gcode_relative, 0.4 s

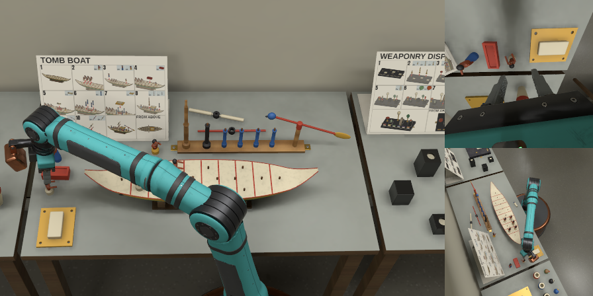R 517 556 144, -1 14 -99, -100 -4 0, 52. Camera -588 331 1696, 57 -17 -81, -22 -97 5

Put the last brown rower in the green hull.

G91 G1 X16.9 Y-0.8 Z-30.7 A3.7 B0.4 C5.7 S52.0
